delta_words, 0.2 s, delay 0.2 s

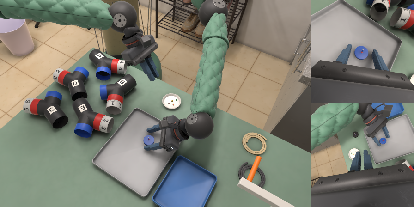R -7 622 546, 44 82 -37, -65 0 -76, 10. L -22 806 404, -76 64 9, 12 0 99, 60. Camera 825, 0 82 57, 100 0 0

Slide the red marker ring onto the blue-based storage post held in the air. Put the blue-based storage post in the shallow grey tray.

R right 0 open 1 L right 2 up 42 away 1 tipaway 0
